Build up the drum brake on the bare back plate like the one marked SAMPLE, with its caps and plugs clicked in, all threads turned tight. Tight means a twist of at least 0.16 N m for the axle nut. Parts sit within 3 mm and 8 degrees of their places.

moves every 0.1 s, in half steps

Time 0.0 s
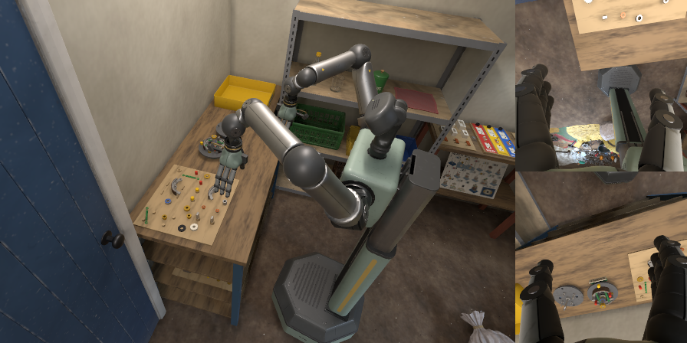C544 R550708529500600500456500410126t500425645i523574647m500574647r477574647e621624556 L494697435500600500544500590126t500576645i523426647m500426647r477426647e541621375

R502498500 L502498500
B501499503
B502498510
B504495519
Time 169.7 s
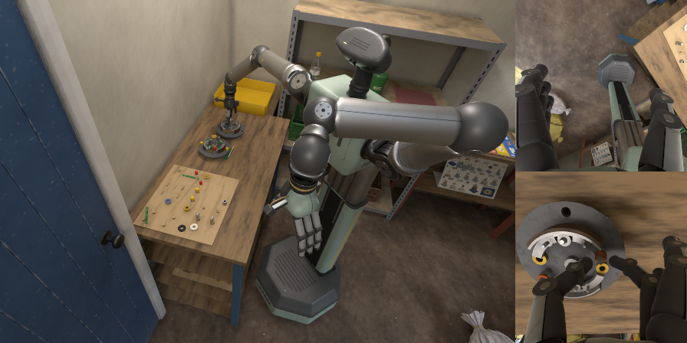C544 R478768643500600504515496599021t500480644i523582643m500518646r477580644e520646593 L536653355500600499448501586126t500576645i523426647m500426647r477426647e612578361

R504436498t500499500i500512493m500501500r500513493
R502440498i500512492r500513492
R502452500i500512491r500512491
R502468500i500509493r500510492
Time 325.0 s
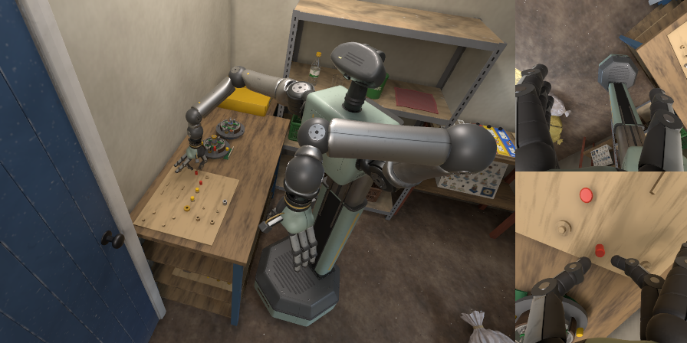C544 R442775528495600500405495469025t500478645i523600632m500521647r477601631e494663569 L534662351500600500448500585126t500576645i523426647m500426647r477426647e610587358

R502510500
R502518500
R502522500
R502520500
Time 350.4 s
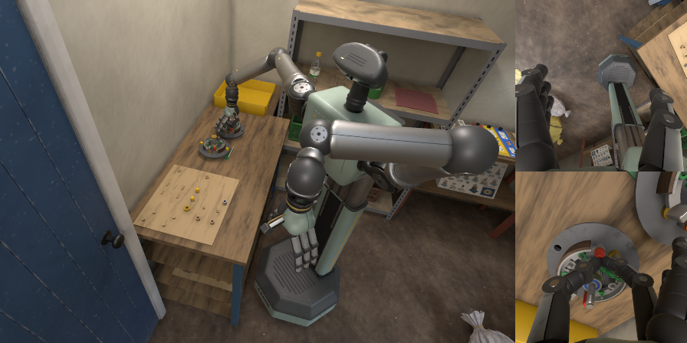C544 R483766616500600503412502452000t500491644i523590639m500507646r477589639e539650598 L535663350500600500448500585126t500576645i523426647m500426647r477426647e610587357

R502508502t500508497i500508494m500486493r500508494
R502500500t500494501i500512491m500505500r500512491
R504490500t500496501m500504500r500511491
R504486500t500492501i500506495m500509501
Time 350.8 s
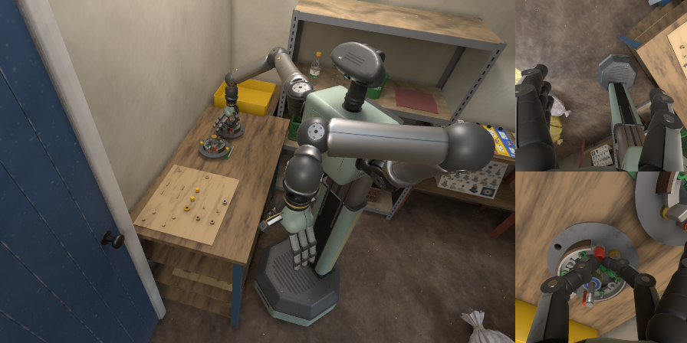C544 R483766617501600502412502452001t500489644i523600631m500508646r477599632e540649598 L534662351500600499448501585126t500576645i523426647m500426647r477426647e610587358

R504484500t500491501m500510501e508502501
R504486498t500492501
Rt500495500
R502496500
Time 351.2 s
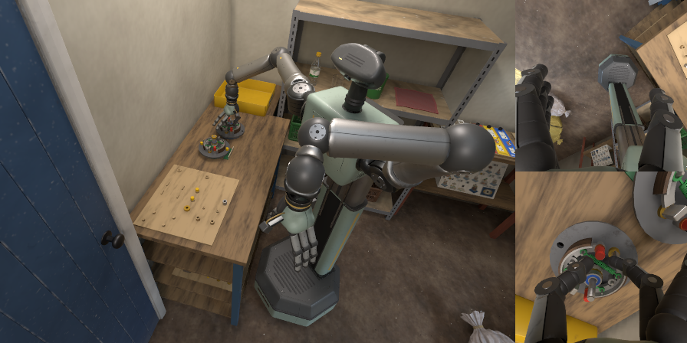C544 R483764616501600502412502452019t500481645i523602629m500518647r477602629e542649598 L534662350500600500448500585126t500576645i523426647m500426647r477426647e610587358

hold
hold
hold
R501492492t500498500m500502500
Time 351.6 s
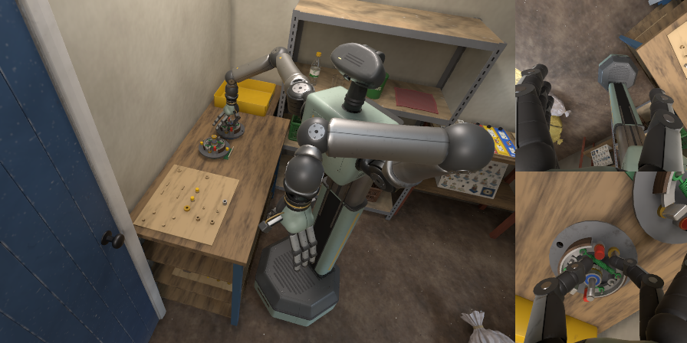C544 R483763616501600502412502452020t500480645i523602629m500518647r477602629e542649598 L534662351500600499448501585126t500576645i523426647m500426647r477426647e610587358

R499482482t500497500m500503500
R493468464t500497500m500503500
R486458445500498500500
R478458419
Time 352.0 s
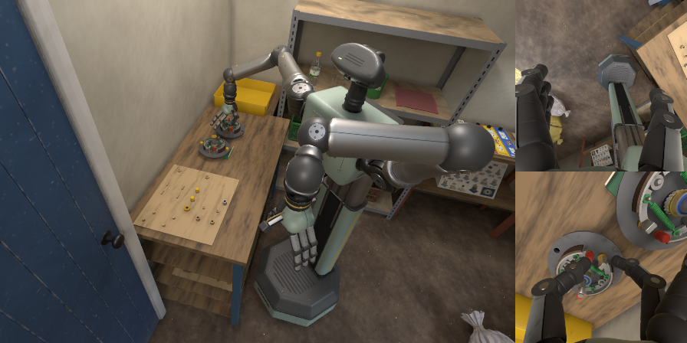C544 R480757607501600502413502451026t500477645i523602629m500521647r477602629e543647598 L534662351500600499448501585126t500576645i523426647m500426647r477426647e610587358

R475464402500496502500
R470476388500494502500
R467488380498494500500
R467496376498494500500e449522490
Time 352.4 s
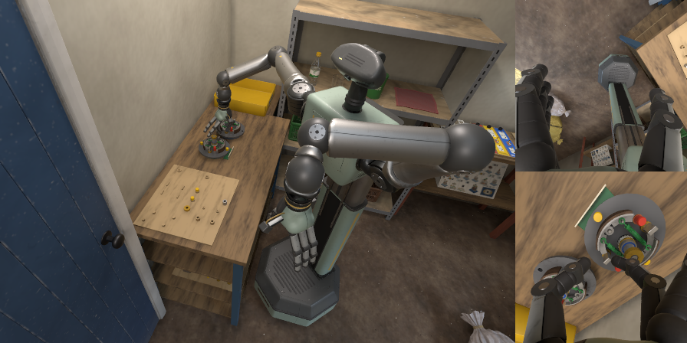C544 R474753585500600502414501448026t500477645i523602629m500521647r477602629e538648597 L534662351500600499448501585126t500576645i523426647m500426647r477426647e610587358

R467498378498494502500
R467498380498492502500
R467498378498490502500
R467498380498490502500
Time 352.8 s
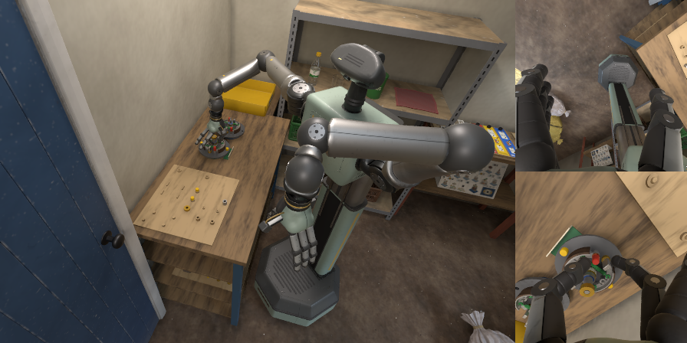C544 R465753554498600500418498443026t500477645i523602629m500521647r477602629e525652593 L534662351500600499448501585126t500576645i523426647m500426647r477426647e610587358

R467498380498490502500
R469498378498490502500
R469500378498490502500
R467502378500490502500e411518432
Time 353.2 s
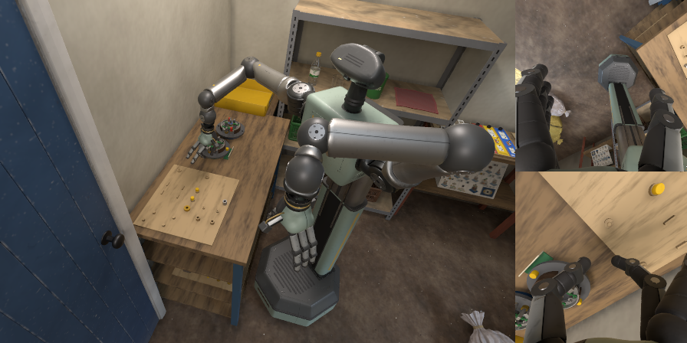C544 R458753531497600499422497437026t500477645i523602629m500521647r477602629e507657582 L534662351500600499448501585126t500576645i523426647m500426647r477426647e610587358

R467508378500492502500e414514424
R465520378498494502500
R467534382498494500500
R472548386
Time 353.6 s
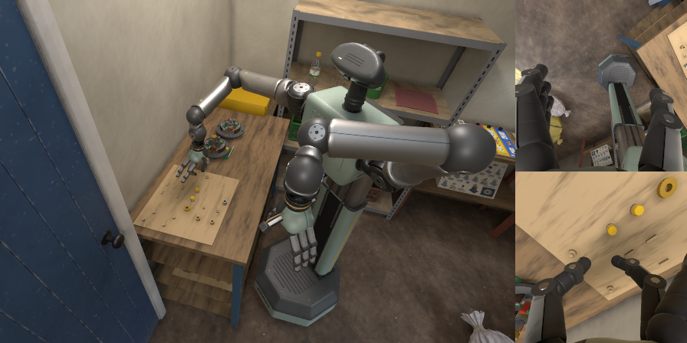C544 R449760500497600498426496433026t500477645i523602629m500521647r477602629e489662564 L534662351500600499448501585126t500576645i523426647m500426647r477426647e610587358

R474558394498496502500
R478556415
R483544437500498502500
R491528461500498502500
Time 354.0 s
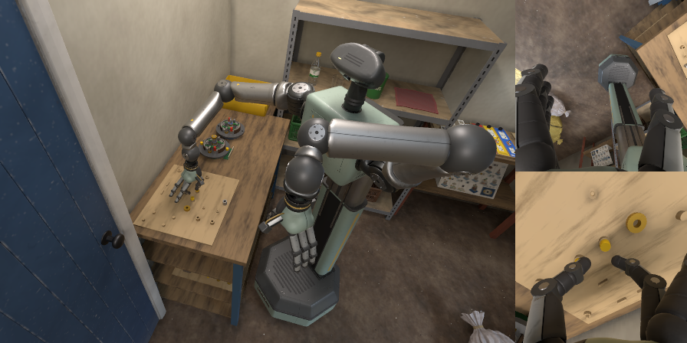C544 R445772483496600498427496431026t500477645i523602629m500521647r477602629e480669545 L534662350500600499448500585126t500576645i523426647m500426647r477426647e611587358

R497512482
R502504494
R502502498
hold
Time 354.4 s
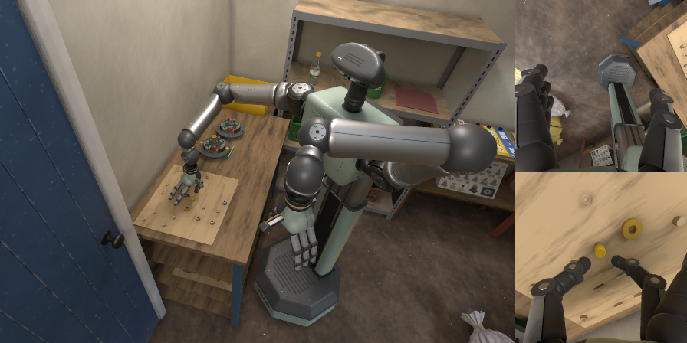C544 R444773481496600498427496431026t500477645i523602629m500521647r477602629e479670542 L534662351500600499448500585126t500576645i523426647m500426647r477426647e611587358

hold
hold
hold
hold
R502496502
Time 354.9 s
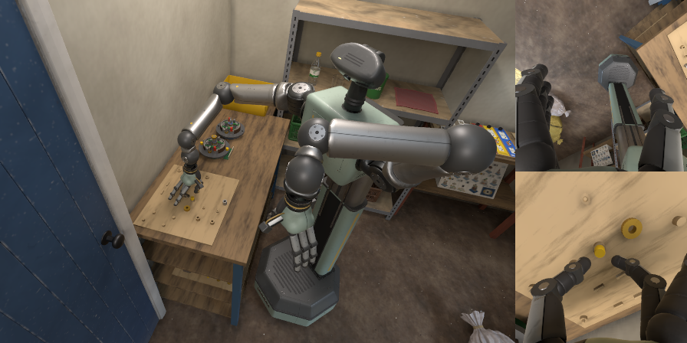C544 R444773481496600498428495431026t500477645i523602629m500521647r477602629e479670542 L534662350500600500448500585126t500576645i523426647m500426647r477426647e611587358

hold
hold
hold
R502506500
R502514500
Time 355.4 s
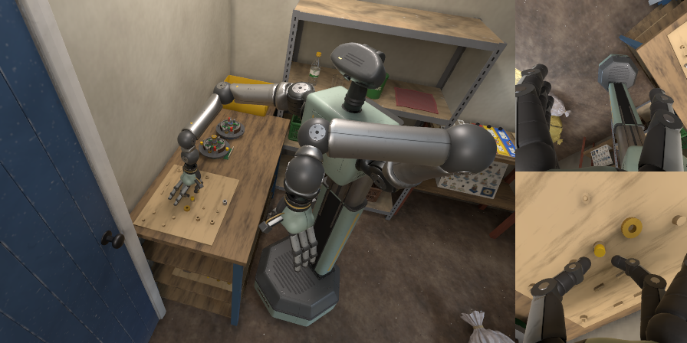C544 R444774482496600498427495431026t500477645i523602629m500521647r477602629e479671542 L534662350500600500448500585126t500576645i523426647m500426647r477426647e611587358

R502518500
R502520500
R502520500
R504518500
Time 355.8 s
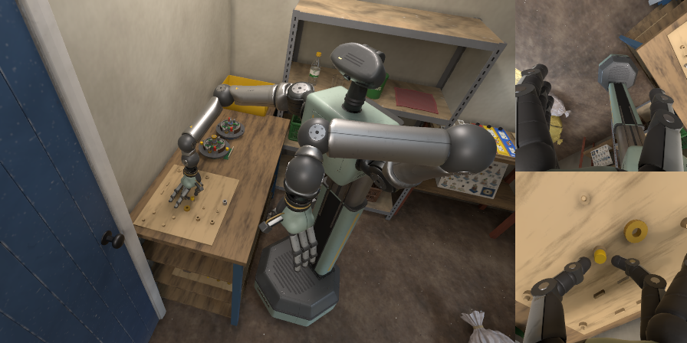C544 R444778481496600498428496431026t500477645i523602629m500521647r477602629e479673541 L534662350500600500448500585126t500576645i523426647m500426647r477426647e611587358

R504512500
R502506500
R502502500
hold
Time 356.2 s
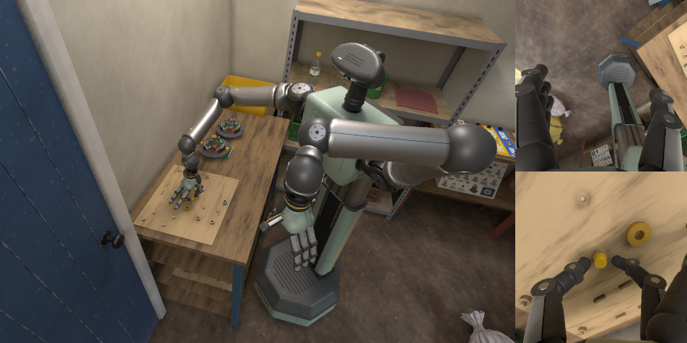C544 R444781481496600498427496431026t500477645i523602629m500521647r477602629e479674540 L534662350500600500448500585126t500576645i523426647m500426647r477426647e611587358

Rt500502500m500498500
R502498502t500505500m500495500
Rt500509500m500491500
Rt500501500m500498500
Rt500505498i500498502m500492497r500499501
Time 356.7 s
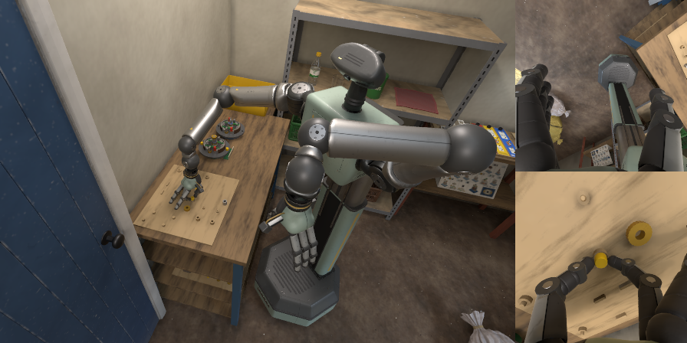C544 R444781482496600498427495431016t500482645i523602629m500516647r477602629e479674540 L534662350500600500448500585126t500576645i523426647m500426647r477426647e611587358

Rt500503499i500500501m500495498r500500501
Rt500508497i500496503m500489496r500498502
Rt500511496i500494505m500484494r500494505
Rt500512496i500492506m500483494
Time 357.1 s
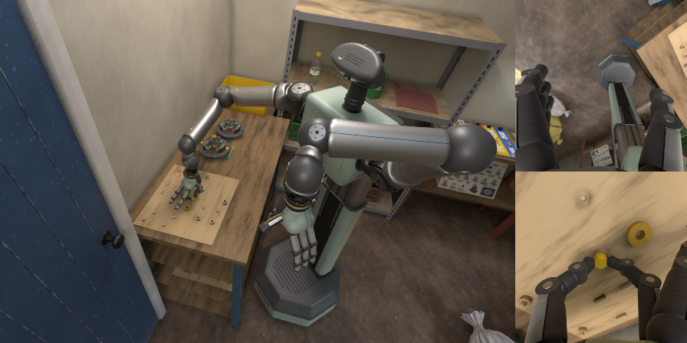C544 R444781482496600498427495431013t500483644i523597634m500514646r477600631e479674540 L534662350500600500448500585126t500576645i523426647m500426647r477426647e611587358

Ri500494504r500494505
Ri500496503r500494505
Rm500484493r500493505
Ri500501499m500483493r500493504
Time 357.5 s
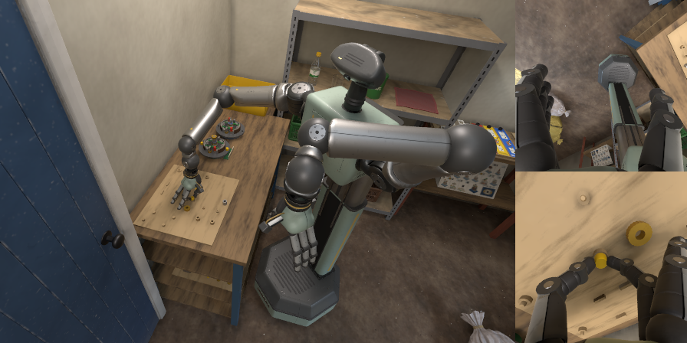C544 R444781482496600498427495431012t500484644i523589640m500514646r477593637e479674540 L534662350500600500448500585126t500576645i523426647m500426647r477426647e611587358

Rt500510496r500493504
R502496500r500493504
R502494500i500502499r500493504
R502492500i500503498r500493504
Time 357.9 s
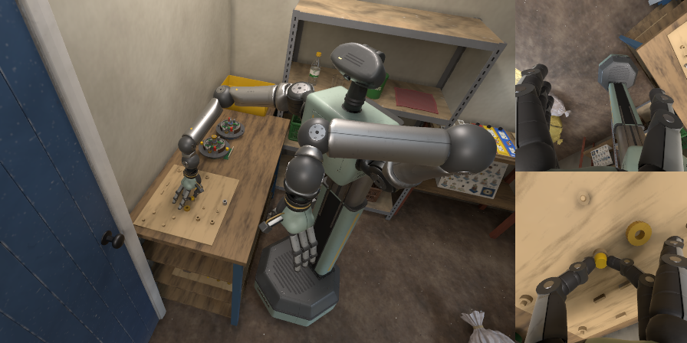C544 R444780482496600498428495431012t500484644i523586642m500514646r477585642e479674540 L534662350500600500448500585126t500576645i523426647m500426647r477426647e611587358

R502490500r500493503
R502486500
R502482502
R504466506e499480508
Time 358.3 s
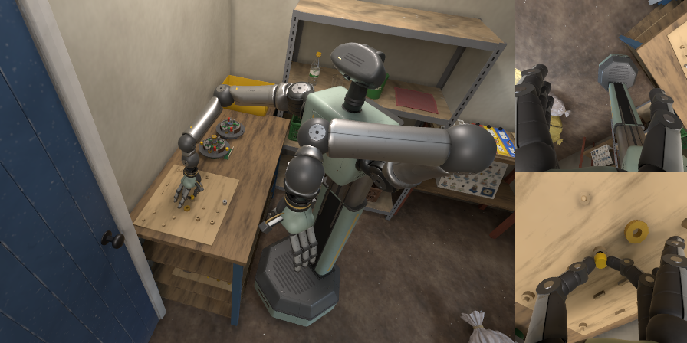C544 R444778482496600498428495431012t500484644i523586642m500514646r477578645e479673541 L534662350500600500448500585126t500576645i523426647m500426647r477426647e611587358

R507450512
R514442529500498500500
R522442549500496500500
R531456572500496500500
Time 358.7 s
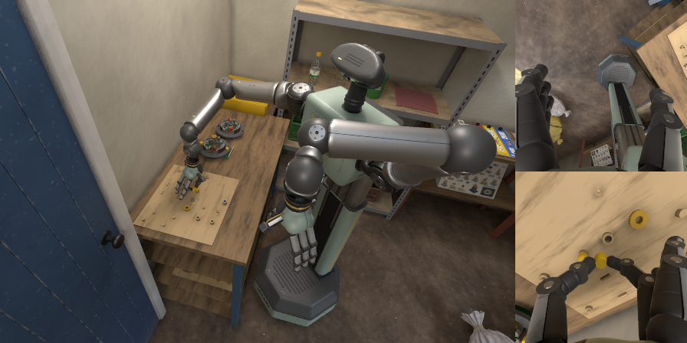C544 R446768486495600498428495431012t500484644i523586642m500514646r477578645e482666550 L534662350500600500448500585126t500576645i523426647m500426647r477426647e611587358

R539472591500494500500
R544486607500492498500
R546494613500492498500
R548498615500490500500
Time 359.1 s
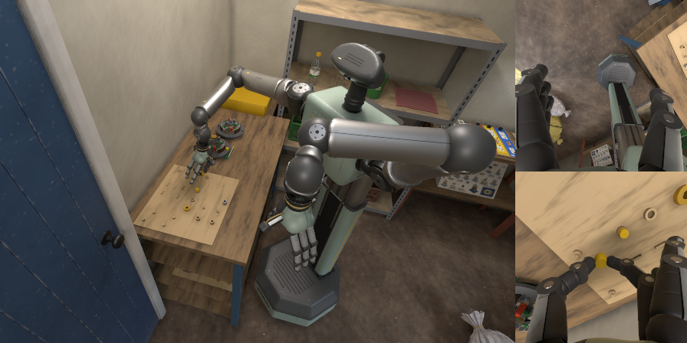C544 R455762511496600497432495427012t500484644i523586642m500514646r477578645e494662570 L534662351500600500448500585126t500576645i523426647m500426647r477426647e611587358

R546498613500488500500
R548500613500486500500
R548498613500486500500
R548498613500484500500
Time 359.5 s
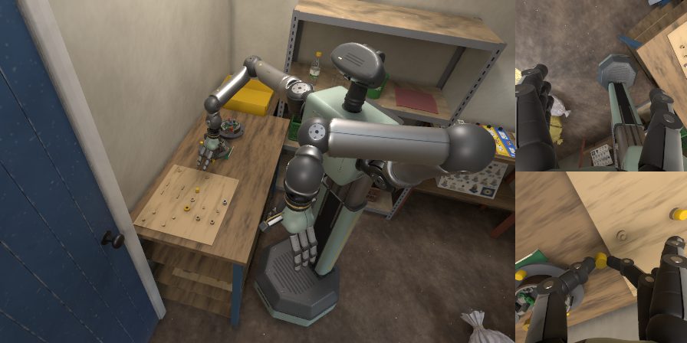C544 R465762536496600497440495420012t500484644i523586642m500514646r477578645e512656586 L534662351500600500448500585126t500576645i523426647m500426647r477426647e610587358

R546498615500482500500e584474546
R546498613500482500500e581478536
R546498613500482500500e576476529
R548498615500482500500e574472523
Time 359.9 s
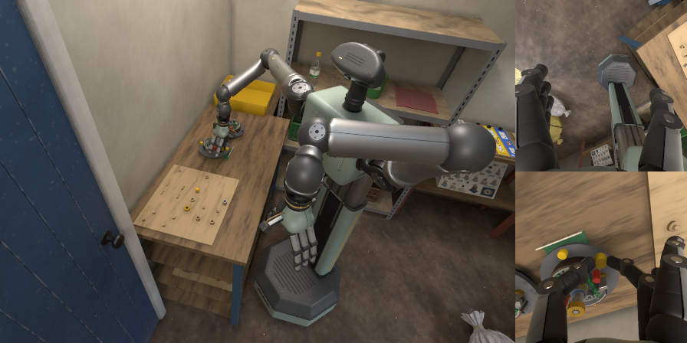C544 R475762562497600496452495412012t500484644i523586642m500514646r477578645e531649595 L534662351500600499448500585126t500576645i523426647m500426647r477426647e610587358

R548498613500484500500e565476515
R548498615502484500500
R548498615502486500500
R548498615500488500500
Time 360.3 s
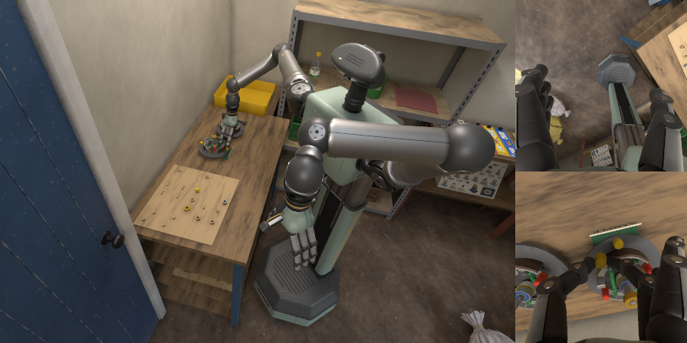C544 R485762588498600497463496407012t500484644i523586642m500514646r477578645e545643598 L534662351500600500448500585126t500576645i523426647m500426647r477426647e610587358

R548498613500490500500
R546502609500492500500e524492502
R544508605500492500500
R536520588502494502500
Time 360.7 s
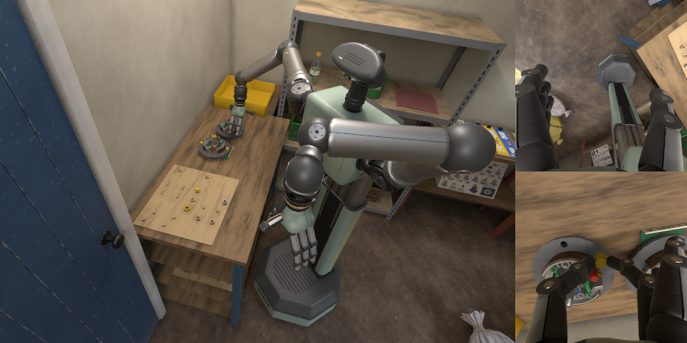C544 R495762612499600496469496405012t500484644i523586642m500514646r477578645e550641599 L534662351500600500448500585126t500576645i523426647m500426647r477426647e610587358

R533532574502496500500
R522536549500496500500
R512536529
R507526514
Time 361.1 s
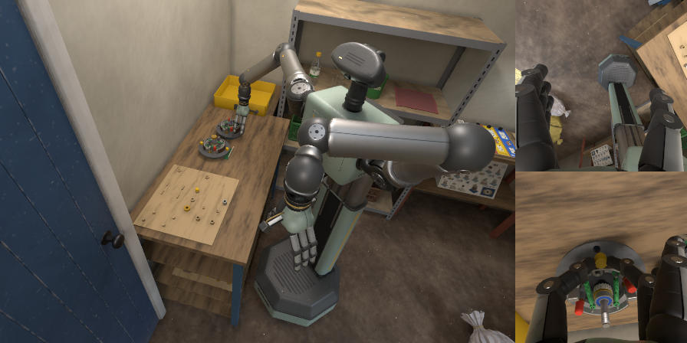C544 R500770625499600496472496404012t500484644i523586642m500514646r477578645e547644599 L534662351500600499448500585126t500576645i523426647m500426647r477426647e610587358

R506514504
hold
R504500498
hold
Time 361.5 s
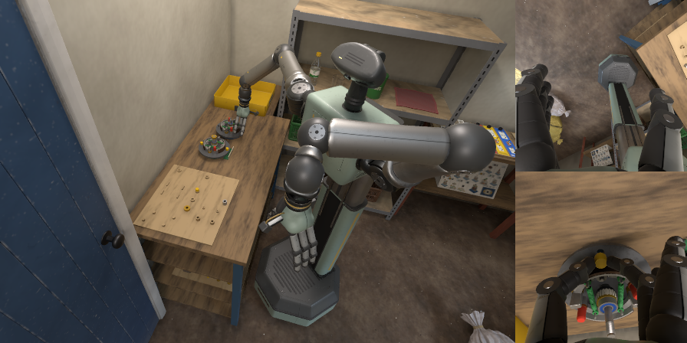C544 R500772625499600496472496404012t500484644i523586642m500514646r477578645e546645599 L534662351500600500448500585126t500576645i523426647m500426647r477426647e610587358

hold
hold
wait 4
R504502498
R504504498498500502500
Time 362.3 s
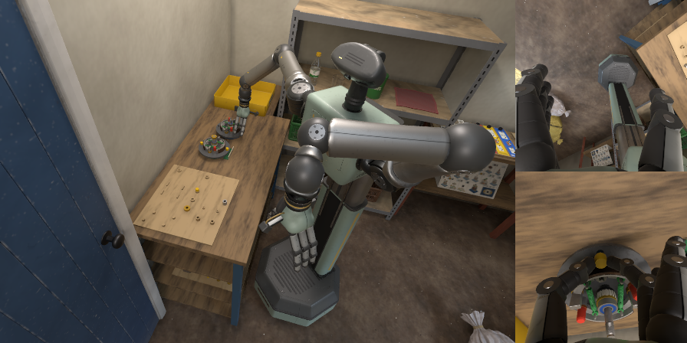C544 R500773625499600496472496404012t500484644i523586642m500514646r477578645e546646599 L534662351500600499448501585126t500576645i523426647m500426647r477426647e610587358

R502506498
R502504500
R502504498
R502504500
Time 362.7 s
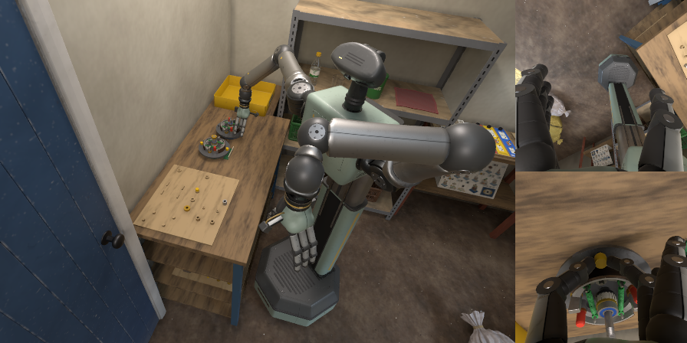C544 R500774625498600495472495404012t500484644i523587642m500514646r477578645e546647599 L534662351500600499448501585126t500576645i523426647m500426647r477426647e610587358

hold
R502502498
hold
hold
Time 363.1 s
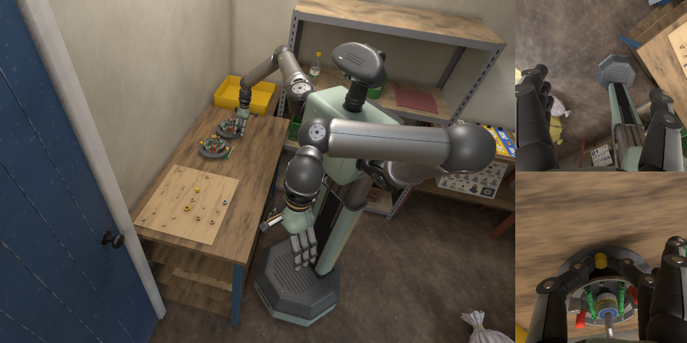C544 R500774625498600496472495404012t500484644i523587642m500514646r477578645e546647599 L534662351500600500448500585126t500576645i523426647m500426647r477426647e610587358

R504506500496500502500t500513495i500503498m500478490r500501500
R504510500492500505500t500522489i500504497m500466479r500503499
R502512500490500505500t500527485i500503498m500459472r500502499
R502514500492500503500t500527485r500500501
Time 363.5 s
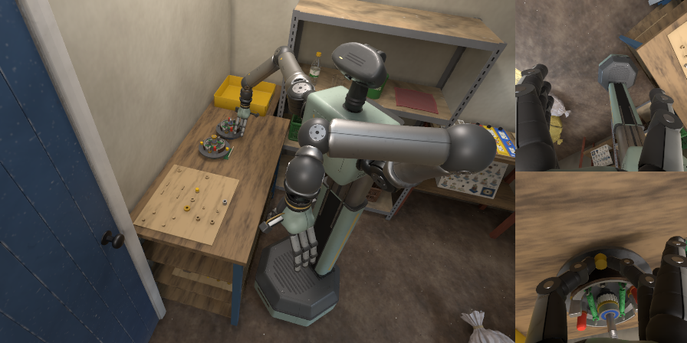C544 R501775625496600491472490405010t500485644i523587641m500513645r477580644e546648599 L534662350500600500448500585126t500576645i523426647m500426647r477426647e610587358

R502516498494500500500r500499501
R502520498494498500500i500502499r500498501
R500522500494498502500t500527485r500499500
R502522498494500500500
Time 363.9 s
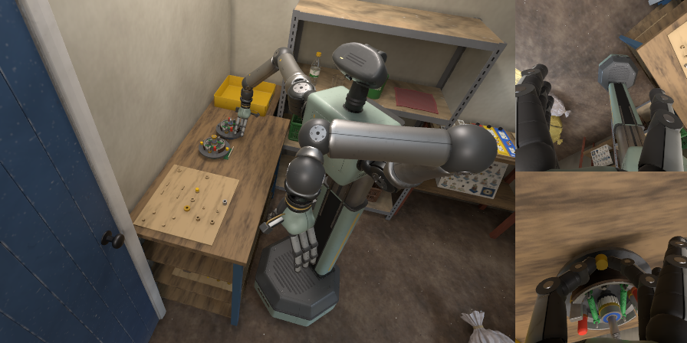C544 R501776626495599487472486405010t500487642i523588640m500514645r477578645e545650599 L535662350500600500448500585126t500576645i523426647m500426647r477426647e610587358

R502522496496500500500r500499500
hold
hold
Rt500523488
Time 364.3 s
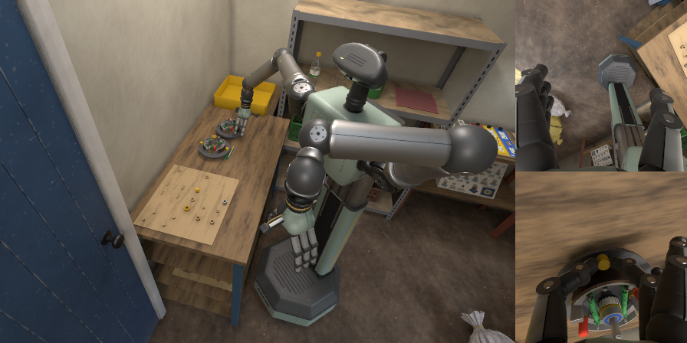C544 R501777626494599486472485405010t500488641i523589640m500516646r477577645e545650599 L535663350500600500448500585126t500576645i523426647m500426647r477426647e610587358

hold
hold
R502520496496500500500t500532480m500447457r500501500
R502524498t500533478m500445453
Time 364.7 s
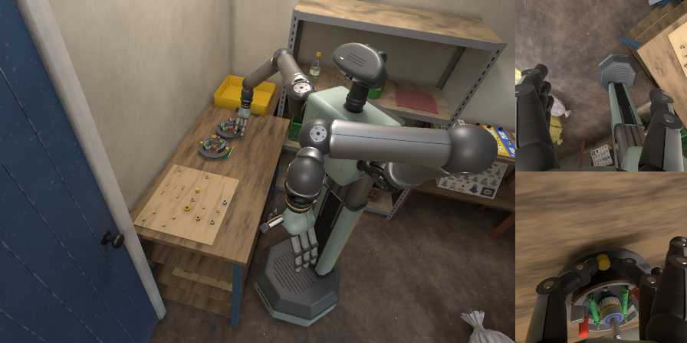C544 R501777626494599486472485405010t500489641i523589640m500516646r477577645e545651599 L535663350500600500448500585126t500576645i523426647m500426647r477426647e610587358

R502526498t500533478m500445452
R502526496
R502526496
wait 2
R500520496500500498500
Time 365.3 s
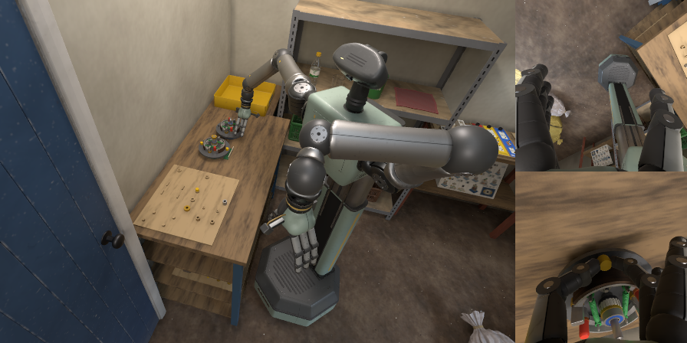C544 R501777626494599485472484405009t500491639i523589640m500517646r477578645e544651599 L535663350500600500448500585126t500576645i523426647m500426647r477426647e610587358

R500512494504500498500
R500506494508500497500
R500502494510498497500
R502496494510498497500
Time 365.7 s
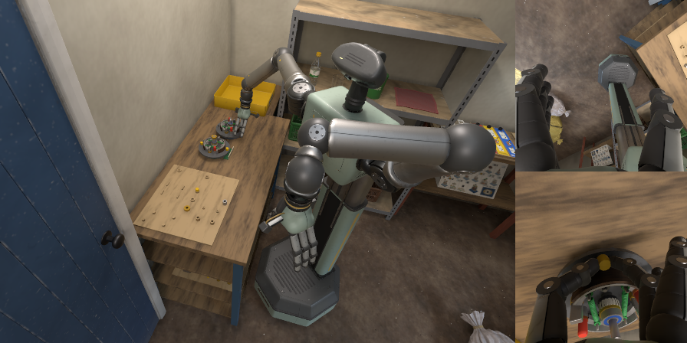C544 R501777626496599490472489405009t500489640i523589640m500516646r477578645e545649599 L534662351500600499448500585126t500576645i523426647m500426647r477426647e610587358

R502492494510500497500t500526485m500453467
R502492496t500510496m500481493
Rt500501499m500501500
Rm500501500
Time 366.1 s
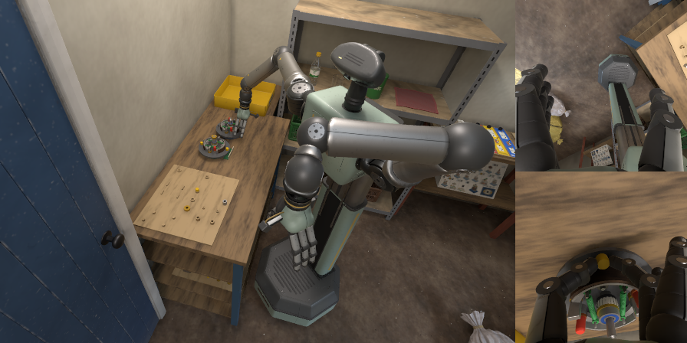C544 R500776625497600494472494404012t500487642i523589640m500517647r477578645e545648599 L534662351500600499448501585126t500576645i523426647m500426647r477426647e610587358

Rt500501498m500501499
hold
R502498498
hold
Rt500503499m500498500
Rt500503498
Rt500504498
R502496500
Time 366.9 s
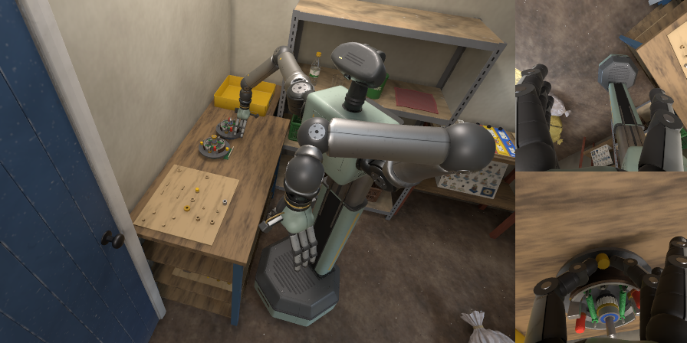C544 R500776625497600494472494404014t500487641i523589640m500519647r477578645e545648599 L534662351500600499448501585126t500576645i523426647m500426647r477426647e610587358

R502490500502500500500m500497499
R502482498506500498500e510496501
R504478496510500495500t500503499e506488500
R504480496512500495500t500501500i500501499m500499499r500502499e498484498
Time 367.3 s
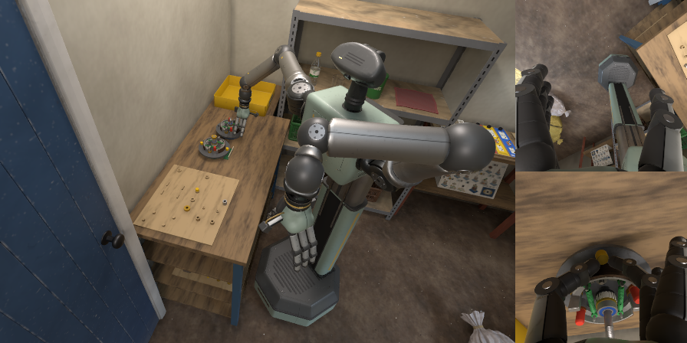C544 R500773625499600498472498404009t500489639i523589640m500517646r477578645e547646599 L534662351500600499448501585126t500576645i523426647m500426647r477426647e610587358

R504486498510500495500t500495503i500507495m500502500r500513493e496490498
Rt500492505i500510492m500503501r500518489
Rt500491505r500518488
Ri500508493m500500501r500515489
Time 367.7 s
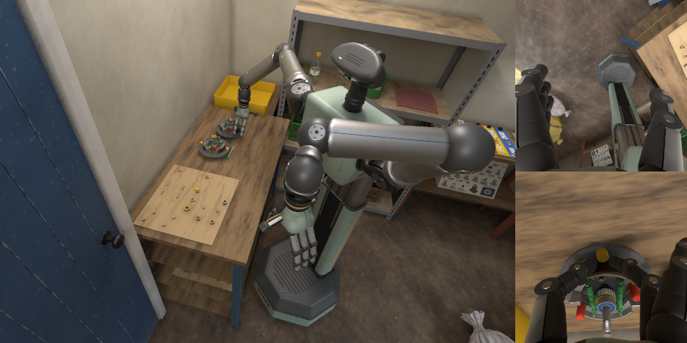C544 R500771625501600502472503404015t500485642i523595635m500518646r477591638e547644599 L534662351500600500448500585126t500576645i523426647m500426647r477426647e610587358

Rt500500502m500496500
Rt500503501m500495500
Rm500495500
Rt500505500m500495500
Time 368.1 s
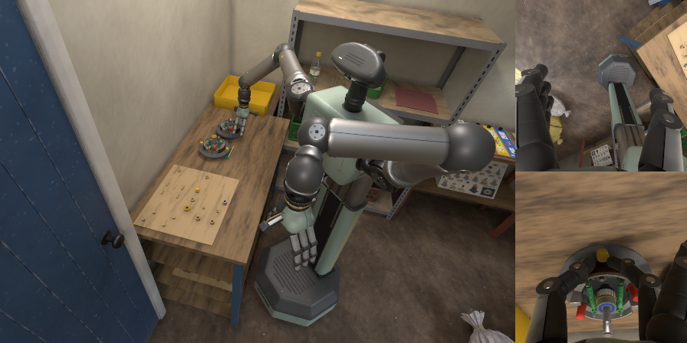C544 R500772625501600502472503404013t500484645i523599632m500515647r477603629e547644599 L534662351500600499448501585126t500576645i523426647m500426647r477426647e610587358

Rt500505500m500495500
Rt500505500m500495500
Rt500505500m500495500
Rt500505500m500495500
